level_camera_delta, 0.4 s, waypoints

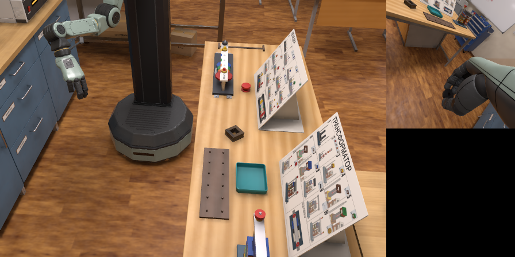R -465 949 1295, 0 100 0, 53 0 -85, 20, tips 20 35 149, 31 74 150, 8 74 149, -13 52 67. Base. Camera 1053, 1 66 75, 100 -2 0

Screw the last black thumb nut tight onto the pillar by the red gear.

R500501499500500500485t502514497i498492497m500494498r500499500 B470500500
